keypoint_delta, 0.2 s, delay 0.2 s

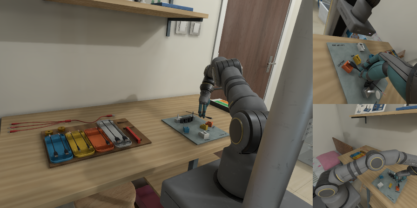R 252 357 908, 4 100 -3, -51 0 -86, 0, tips 12 34 105, 20 47 106, 5 47 105. Base. Camera 409, 3 33 94, 100 -9 0

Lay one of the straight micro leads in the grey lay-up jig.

R495522500498499496503499503t500502500i500499500m500499499 B500500500
